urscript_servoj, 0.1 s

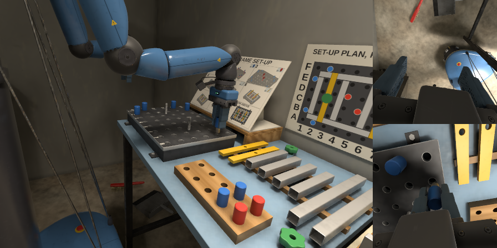R joints 9 14 86 -1 -100 -6, 518 -287 99, -1 -1 -100, -5 -100 1, 24. L joints 35 13 94 0 -107 -35, 434 465 131, 0 0 -100, 0 -100 0, 94. Torso joints 832. Base. Camera 35 -772 331, 54 77 -34, 83 -55 9
servoj([0.1579, 0.2482, 1.4987, -0.0090, -1.7497, -0.1048]) # right
rq_move(190) # right
servoj([0.6130, 0.2244, 1.6351, -0.0006, -1.8594, -0.6131]) # left
rq_move(0) # left
set_torso([0.832])
set_base([0.000, 0.000, 0.0000])

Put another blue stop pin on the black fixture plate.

servoj([0.1511, 0.2525, 1.4741, -0.0051, -1.7247, -0.0968]) # right
rq_move(220) # right
servoj([0.6140, 0.2230, 1.6376, 0.0002, -1.8603, -0.6139]) # left
